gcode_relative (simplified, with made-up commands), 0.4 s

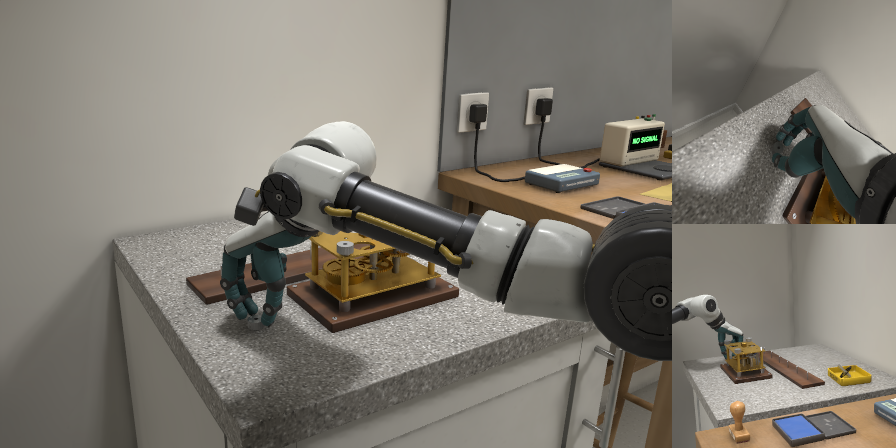R 592 -218 894, 0 0 -100, 99 -17 0, 20, tips 15 30 124, 23 65 125, 6 64 125, -10 41 66, -21 39 60. Base. Camera 200 306 1227, 45 -83 -32, -88 -48 0

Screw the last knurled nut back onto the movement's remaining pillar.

G91 G1 X0.2 Y0.2 Z-5.1 A0.0 B0.0 C0.0 S0.0
M100 (thumb) -0.1 2.2 -0.3
M100 (index) 0.0 -5.1 0.1
M100 (middle) 0.0 -3.6 0.3
